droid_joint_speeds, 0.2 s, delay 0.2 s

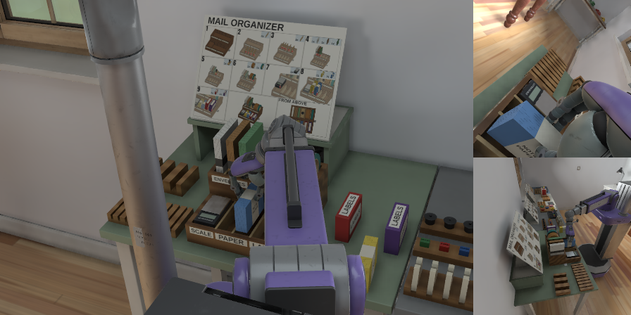R joints -22 84 43 34 -65 -80, 544 310 917, 14 0 -99, -1 100 0, 24, tips 15 27 121, 24 67 123, 7 66 123, -8 29 64, -17 31 57. Torso joints 676. Base. Camera -569 -230 1822, 75 38 -54, 41 -91 -7

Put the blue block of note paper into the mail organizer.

[0.00, -0.15, 0.012, 0.04, 0.12, -0.09, 0.89, 0.000, 0.000, 0.000, 0.000, 0.000, 0.000, 0.000, 0.000, 0.000, 0.000, 0.000, 0.000, 0.000, 0.000, 0.000, 0.000, 0.000, 0.000, 0.00]
